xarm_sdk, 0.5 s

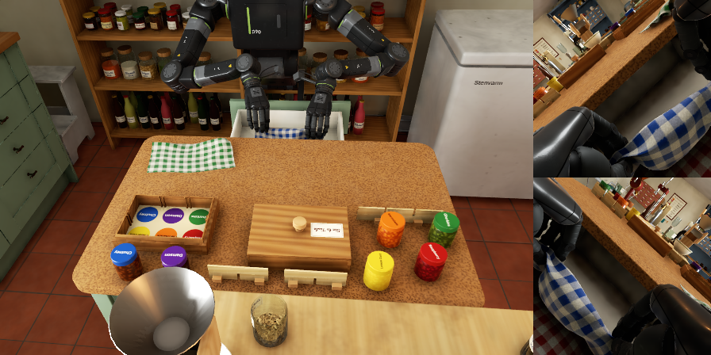R 525 32 811, 30 10 -95, 90 31 31, 0, tips 15 44 123, 19 57 126, 4 56 125, -13 50 122, -28 52 109. L 537 191 798, 31 -7 -95, -93 20 -31, 0, tips 16 -46 122, 22 -58 125, 4 -56 125, -13 -52 122, -28 -53 109. Base. Camera 1664 186 1590, -75 -10 -66, -11 99 -3
right.set_servo_cartesian([525.3, 32.4, 811.0, 161.8, 0.1, 109.0])
right.set_gripper_position(0)
right.move_thumb(14.9, 44.4, 122.6)
right.move_index(18.6, 57.5, 126.0)
right.move_middle(3.9, 56.4, 125.2)
right.move_ring(-12.6, 49.6, 122.0)
right.move_little(-27.8, 52.0, 109.3)
left.set_servo_cartesian([536.7, 191.1, 798.4, -161.7, 0.0, -102.1])
left.set_gripper_position(0)
left.move_thumb(15.8, -45.9, 121.7)
left.move_index(22.2, -58.2, 125.3)
left.move_middle(4.1, -56.1, 124.8)
left.move_ring(-12.7, -52.2, 121.9)
left.move_little(-27.9, -53.5, 109.0)
base.move(0.0, 0.0, 0.0)

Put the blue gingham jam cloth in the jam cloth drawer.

right.set_servo_cartesian([507.4, 32.4, 790.6, 163.3, 0.1, 109.0])
right.move_thumb(18.8, 68.0, 110.1)
right.move_index(20.0, 39.0, 118.5)
right.move_middle(4.5, 48.1, 121.2)
right.move_ring(-12.6, 50.0, 122.0)
right.move_little(-27.7, 51.9, 109.3)
left.set_servo_cartesian([521.6, 190.5, 780.8, -162.5, 0.5, -102.1])
left.move_thumb(18.8, -68.6, 109.8)
left.move_index(20.1, -41.1, 118.3)
left.move_middle(4.0, -49.4, 122.1)
left.move_ring(-12.7, -52.6, 121.8)
left.move_little(-27.9, -53.4, 109.0)
base.move(0.0, -0.1, 0.0)
